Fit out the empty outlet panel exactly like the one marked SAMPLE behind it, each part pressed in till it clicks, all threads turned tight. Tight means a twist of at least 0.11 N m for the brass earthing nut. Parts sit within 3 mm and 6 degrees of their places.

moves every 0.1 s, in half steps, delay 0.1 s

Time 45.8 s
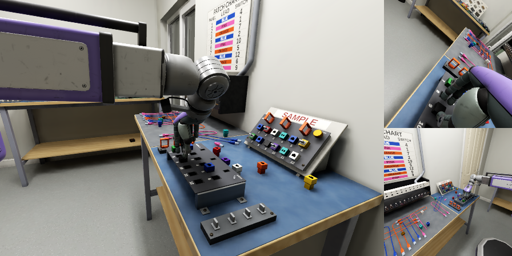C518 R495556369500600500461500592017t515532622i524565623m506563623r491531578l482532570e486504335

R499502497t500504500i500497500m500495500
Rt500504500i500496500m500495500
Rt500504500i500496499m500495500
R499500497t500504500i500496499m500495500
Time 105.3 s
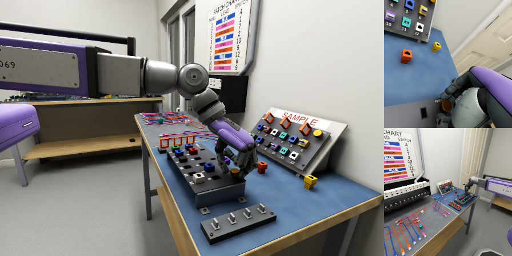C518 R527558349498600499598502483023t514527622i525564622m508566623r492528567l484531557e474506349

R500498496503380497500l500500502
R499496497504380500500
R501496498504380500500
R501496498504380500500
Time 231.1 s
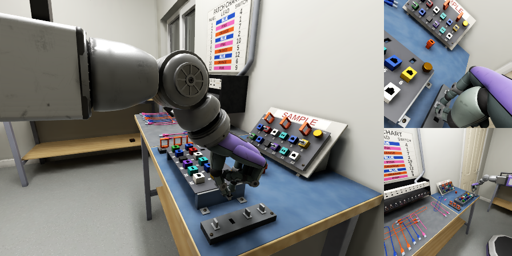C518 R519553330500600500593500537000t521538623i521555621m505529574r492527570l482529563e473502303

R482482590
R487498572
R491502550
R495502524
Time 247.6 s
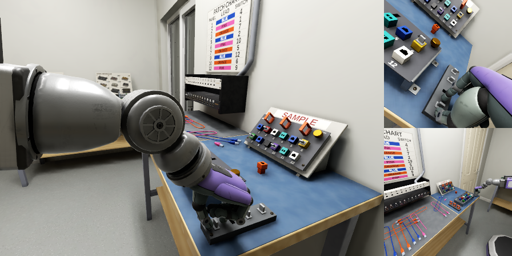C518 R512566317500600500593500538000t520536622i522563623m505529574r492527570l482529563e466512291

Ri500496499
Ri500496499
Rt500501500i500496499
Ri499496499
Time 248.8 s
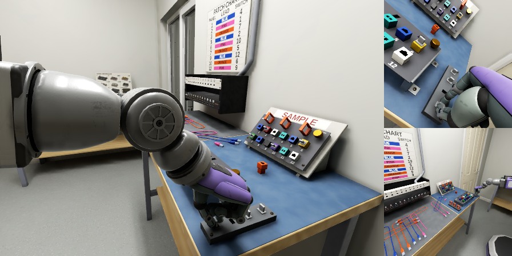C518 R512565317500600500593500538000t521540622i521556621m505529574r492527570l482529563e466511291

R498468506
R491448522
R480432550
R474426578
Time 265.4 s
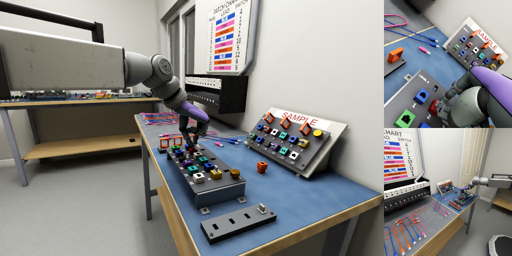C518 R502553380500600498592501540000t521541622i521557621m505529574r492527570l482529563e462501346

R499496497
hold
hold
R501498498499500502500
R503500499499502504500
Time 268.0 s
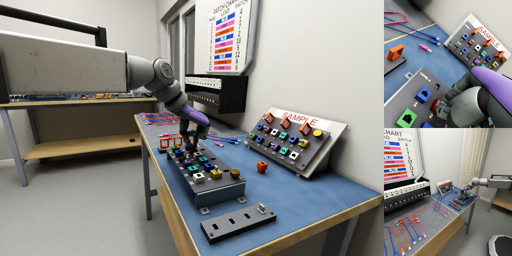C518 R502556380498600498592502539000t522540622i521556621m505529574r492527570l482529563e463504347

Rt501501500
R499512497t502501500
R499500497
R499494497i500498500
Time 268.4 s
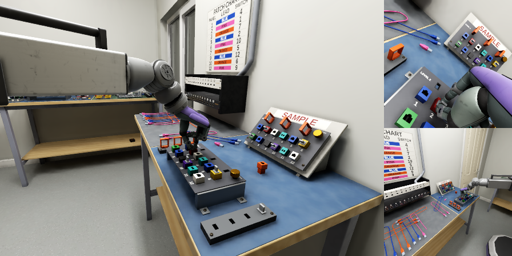C518 R502556380498600498592503539000t522540622i521556621m505529574r492527570l482529563e463504347

hold
hold
hold
R499496497
hold
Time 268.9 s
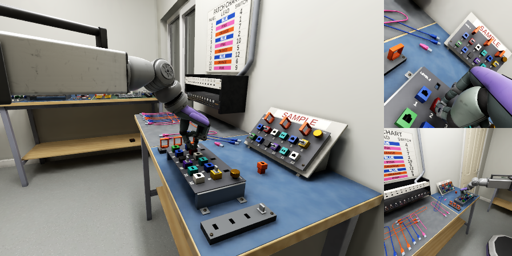C518 R502556380498600498592503539000t523540622i521557622m505529574r492527570l482529563e463503347

R499494497
Rt500501500
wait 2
Rt500496500i500502500
Rt502496500
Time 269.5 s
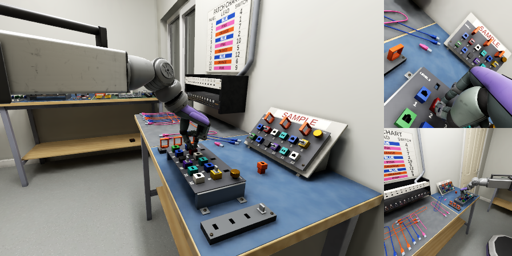C518 R502556380498600498592503539000t523539623i521557622m505529574r492527570l482529563e463503347

Rt502496500
Rt500495500i499502500
Rt499494500
Rt498495500i500502500
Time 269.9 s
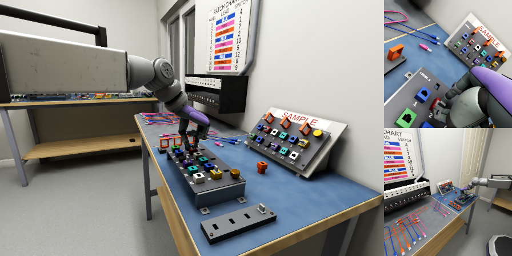C518 R502555380498600498592503539000t524533623i520559622m505529574r492527570l482529563e463503347

Rt498495500
Rt498498500i501502500
Rt498499500i500504501
Ri500503501
Ri500503501
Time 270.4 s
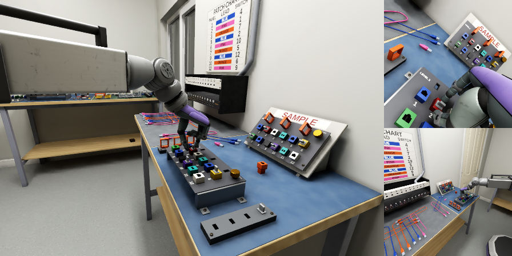C518 R502555380498600498592503539002t521529623i521563623m505529574r492527570l482529563e463503347

hold
Ri500502500
hold
Ri500502500
R500500500
Ri500502500
hold
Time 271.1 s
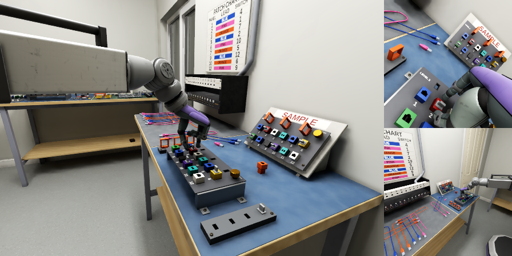C518 R502556380498600498592503539004t521529623i521567623m505529574r492527570l482529563e463503347

hold
R493484495
R490472494
R482470491
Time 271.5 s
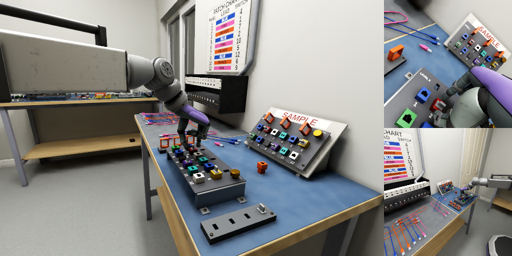C518 R501553380498600498592503539004t521529623i521568623m505529574r492527570l482529563e462501347

R479480488
R478490489
R486496492
R493502497
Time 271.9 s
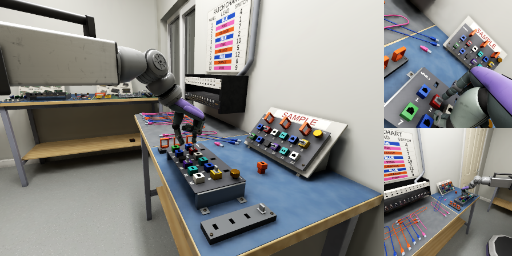C518 R498551378498600498592503539004t521529623i521568623m505529574r492527570l482529563e459499345

R497508497
R499512497
R499514497
R499514497i501501500
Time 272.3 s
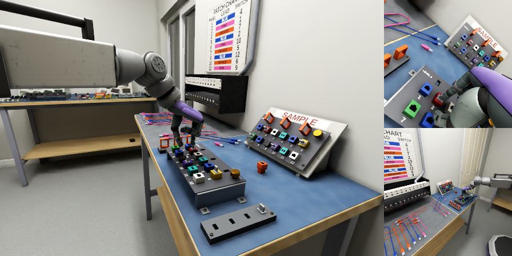C518 R498553378498600498592502539004t521529623i521567623m505529574r492527570l482529563e459501345

Ri500501500
R499502497
R499490497i500501500
R499482497
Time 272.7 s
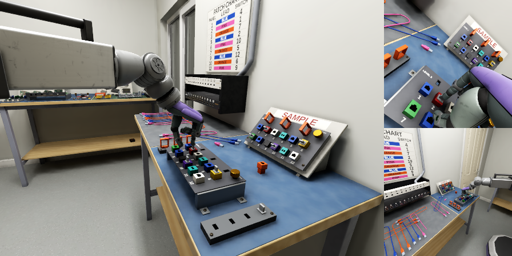C518 R498552378498600498592502539004t521529623i521568623m505529574r492527570l482529563e459501345

R499478497
R499482497
hold
hold
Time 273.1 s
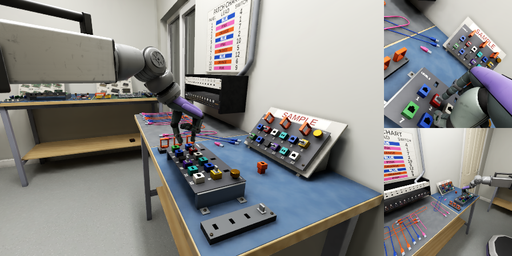C518 R497550378498600498592503539005t521529623i521568623m505529574r492527570l482529563e459498345

R501498498
hold
R507496488
R523490468
R546488438503500499500
R570490409
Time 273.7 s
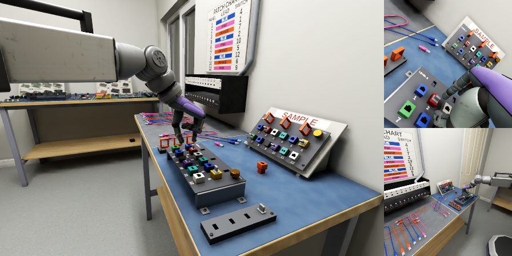C518 R500549374498600498592503539005t521529623i521568623m505529574r492527570l482529563e462497340

R584496389
R591498381501502498500
R591500381
R588502384501502498500
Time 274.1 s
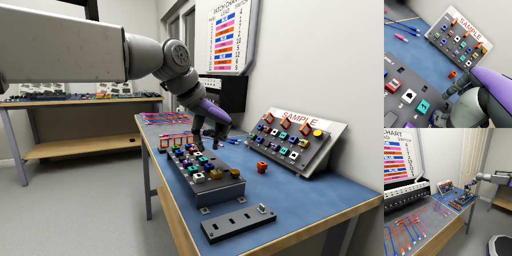C518 R517548354498600499592502539005t521529623i521568623m505529574r492527570l482529563e476497322

R587520388
R580548394501502496500
R565564416
R542566441
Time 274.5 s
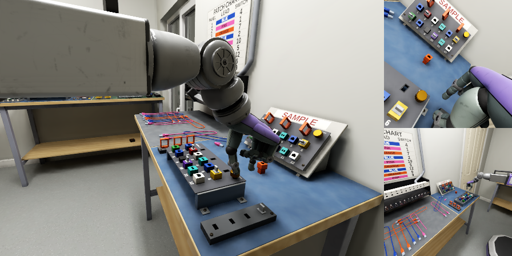C518 R533554333499600500592501538005t521529623i521568623m505529574r492527570l482529563e488504305

R523552468
R508536486
R500524494
R499516497
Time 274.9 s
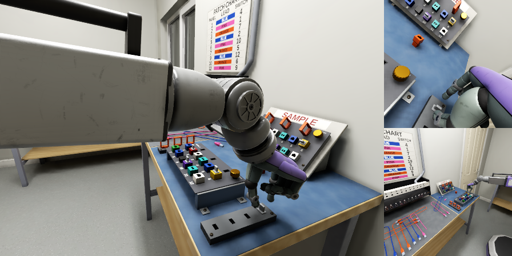C518 R538564327500600500592500538005t521529623i521568623m505529574r492527570l482529563e491511302

R499512497
hold
hold
hold
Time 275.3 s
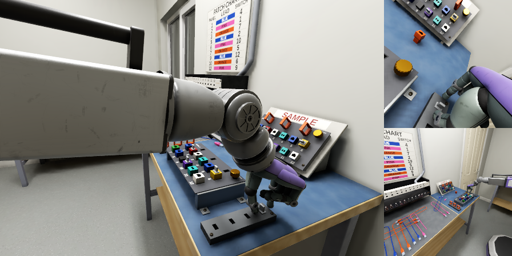C518 R538566327500600500593500538005t521529623i521568623m505529574r492527570l482529563e491513302

Rt499505500i500498500
Ri501495499
Rt499506500
Rt500506499i501495499
Rt501507499
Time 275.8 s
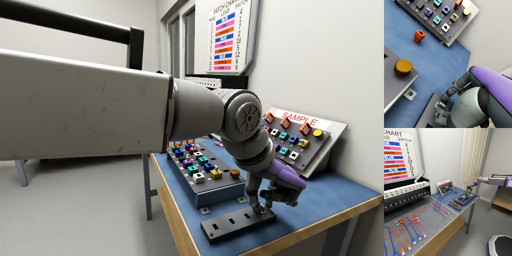C518 R538566327500600500593500538000t520534623i522563622m505529574r492527570l482529563e491513302

Rt501507499i500498500
Ri500498500
Rt500502500i499497500
Ri499496499
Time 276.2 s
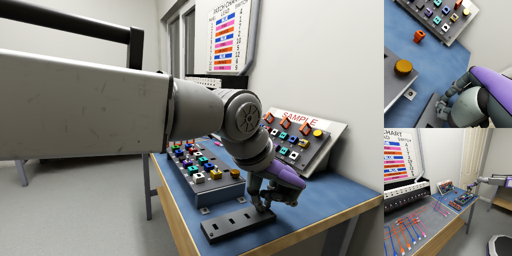C518 R538566327500600500593500538000t521541622i522561622m505529574r492527570l482529563e491513302

Rt501502499i499496499
Ri500496499
Ri500496499
Ri500496499
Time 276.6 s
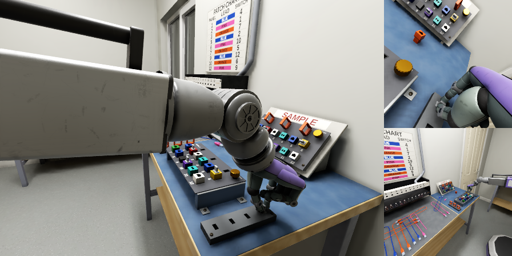C518 R538566327500600500593500538000t521541622i521558622m505529574r492527570l482529563e491513302

R498494499t501503499
R498490499t501504499
R499484497
R499480497t501505498
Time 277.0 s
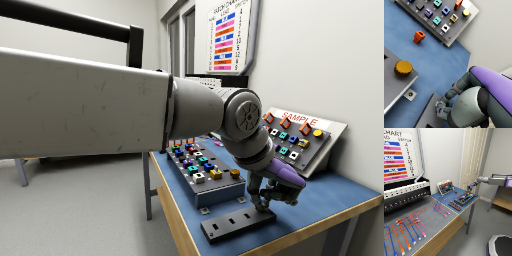C518 R538565327500600500593500538000t521541622i521557622m505529574r492527570l482529563e491512302

R494468504
R483450515
R469430531
R453418548
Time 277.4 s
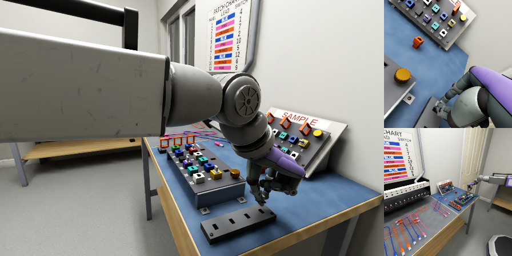C518 R536558329500600500593500538000t522541621i521557622m505529574r492527570l482529563e488504304

R440422567
R428442579
R420468589
R414488593
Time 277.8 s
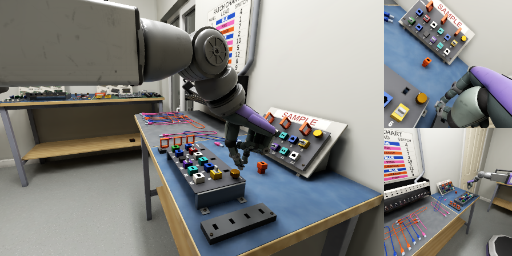C518 R524545343500600500593500538000t522541621i521557622m505529574r492527570l482529563e477495316

R414496595
R414498595
R414498595
R416498594
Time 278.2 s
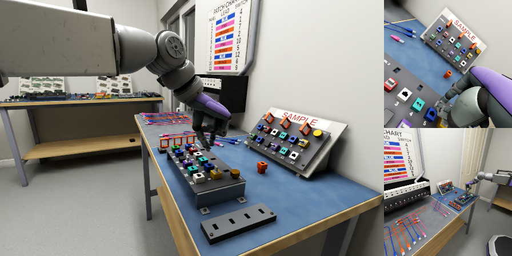C518 R507545362501600500593500538000t522541621i521557622m505529574r492527570l482529563e463495332

R418506590
R424520584
R440530567
R460534542
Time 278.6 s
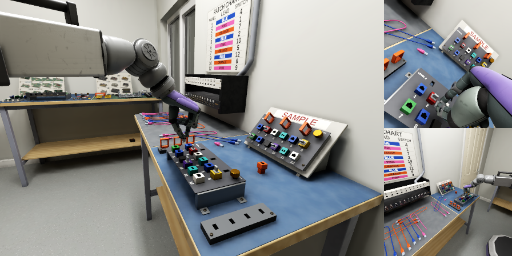C518 R492547379501600500593500538000t522541621i521557622m505529574r492527570l482529563e452498346

R479526522
R491512507
hold
hold
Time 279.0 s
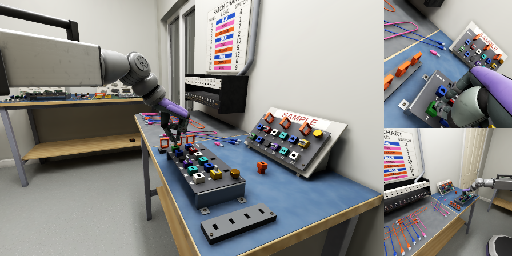C518 R488552384500600500593500538000t522541621i521557622m505529574r492527570l482529563e449501349

R501498498502500501500
hold
hold
R499502497501498498500
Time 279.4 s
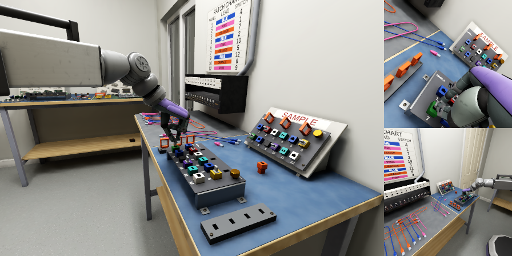C518 R488552384500600501593500538000t522541621i521557622m505529574r492527570l482529563e450501349

R499504497501496496500
R499506497
R499504497
R499504497
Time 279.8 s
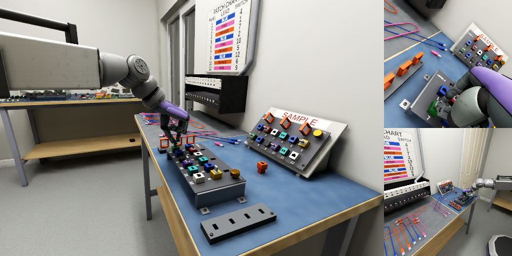C518 R488553384502600501592498539000t522541621i521557622m505529574r492527570l482529563e449502348

R499502497
hold
hold
R499502497
R499506497
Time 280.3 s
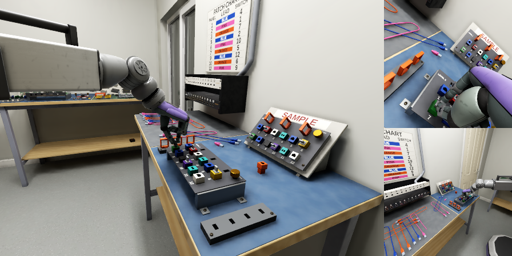C518 R488554384502600501592498539000t522541621i521557622m505529574r492527570l482529563e449503348

R501510498
R501510498
Rt499499501
hold
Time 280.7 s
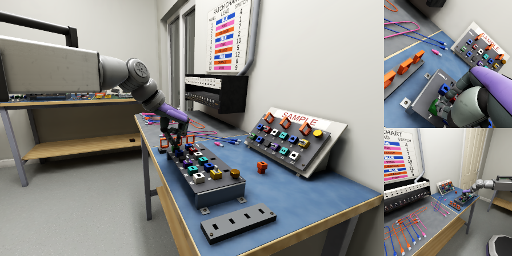C518 R488555384502600501592498539000t521541621i521557622m505529574r492527570l482529563e449504348

R500506500t500498502
hold
Rt501500501
R498502499t501501500
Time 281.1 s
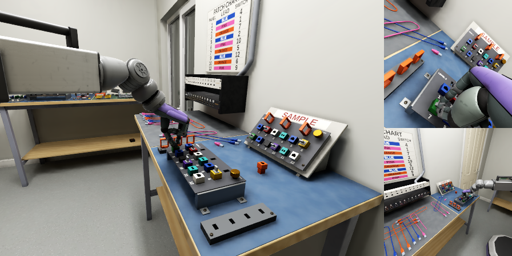C518 R488555384502600501592498539000t520540623i521556621m505529574r492527570l482529563e449504348

R499496497
R501492498
R501492498
R501492498t502501500
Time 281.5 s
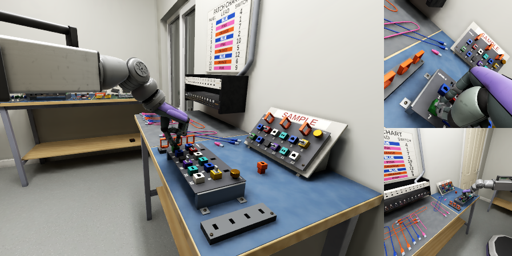C518 R488554384502600501592498539000t521539623i521556621m505529574r492527570l482529563e449503348

R499490497
hold
R499494497t501501500
Rt500501500i500499500
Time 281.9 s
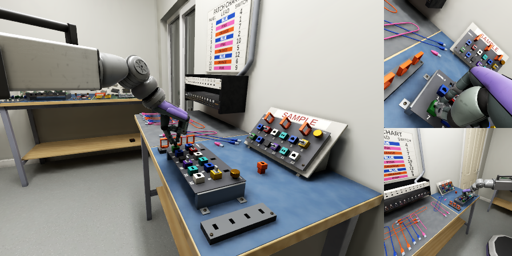C518 R488553384502600501592498539000t522538624i521556621m505529574r492527570l482529563e449502348

Rt499501500
hold
R501496498502498501500
R504490500500488500500
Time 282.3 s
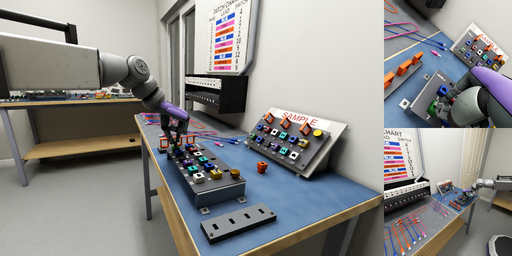C518 R488553384501600501592498540000t521538624i521556621m505529574r492527570l482529563e449502348

R510484502496476499500
R519478505492460499500
R527478508489448500500
R533480509488440498500
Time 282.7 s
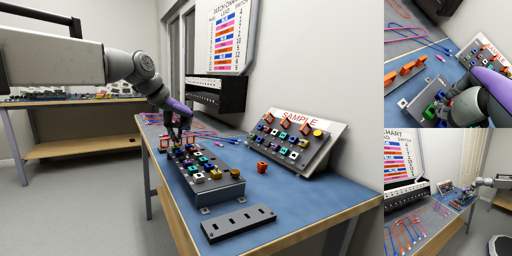C518 R492550385502600497580500560000t521538624i521556621m505529574r492527570l482529563e455499346

R533484509489438496500
R531490508489438496500
R531494508489438496500
R529500507491438495500
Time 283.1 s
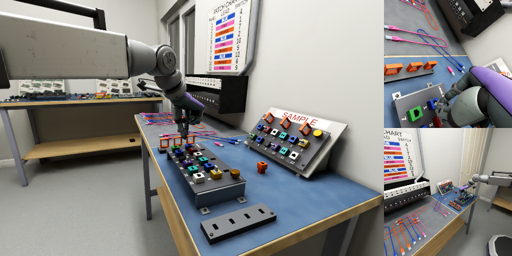C518 R498548387507599490549505587000t521538624i521556621m505529574r492527570l482529563e467496346

R529502507492436493500
R529506507493436491500
R528510506491438490500
R526516506494438489500
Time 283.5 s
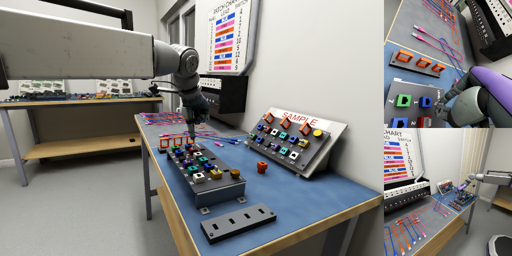C518 R504549388517598490509509599000t521538624i521556621m505529574r492527570l482529563e479496348

R524520505494438489500
R525522503496442488500
R521522502497448490500
R514520501498458493500
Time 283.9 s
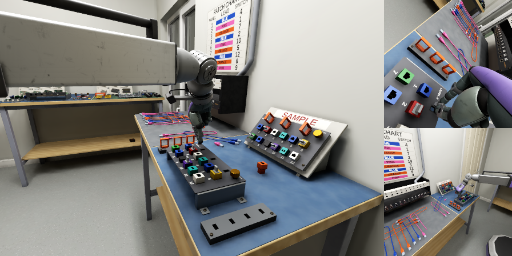C518 R509554390528596495471513595000t521538624i521556621m505529574r492527570l482529563e489500349

R511516500500470496500
R505508498500486496500
R501500498501496498500
hold
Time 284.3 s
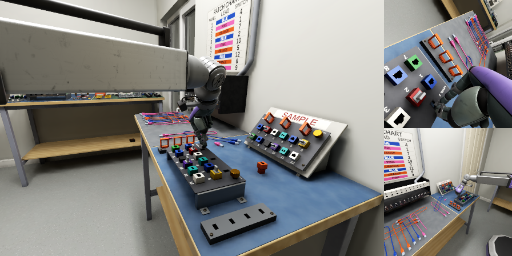C518 R511556390531595499459514590000t521538624i521556621m505529574r492527570l482529563e492502350

hold
R499498497500500500500
R499500497
R499506497
R498508499501500498500
R498508499
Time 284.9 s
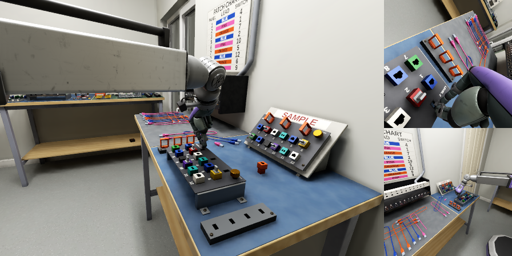C518 R511557390530595499459514590000t521538624i521556621m505529574r492527570l482529563e492503350

R499506497
R499506497
R499504497
hold
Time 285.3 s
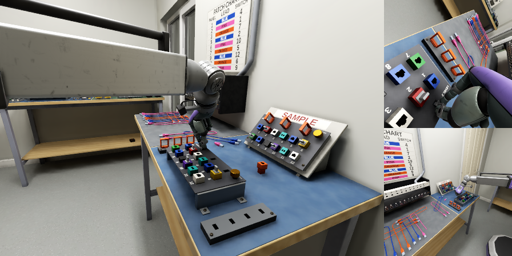C518 R511559391531595499459514590000t521538624i521556621m505529574r492527570l482529563e491504350

hold
R499498497
hold
Rt502496500i500502500
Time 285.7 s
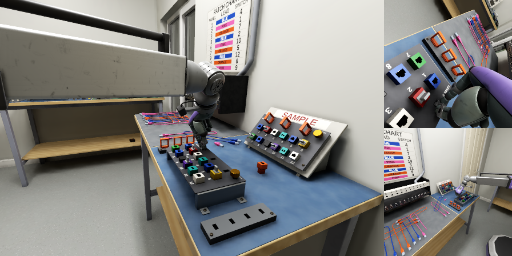C518 R511559391531595499459514590000t521538624i521556621m505529574r492527570l482529563e491505350

Rt505497500
Rt505497499i499502500
Rt501497499i499502500
Rt497498499
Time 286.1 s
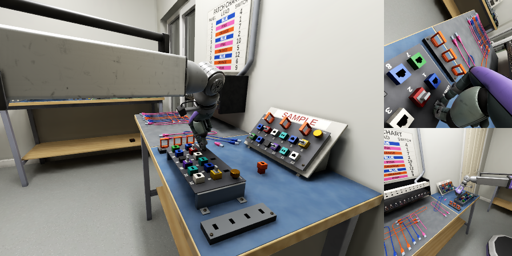C518 R511559391531595499459514590000t526535623i521558622m505529574r492527570l482529563e491505350

Rt496497500
Rt497496500i500504501
Rt498496500i501504501
Ri501504501
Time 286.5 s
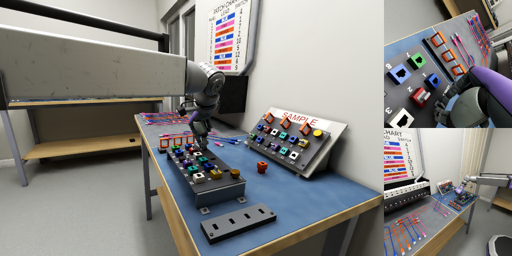C518 R511559391531595499459514590000t522531623i520561622m505529574r492527570l482529563e491505350

hold
Ri500502500
hold
Ri499502500
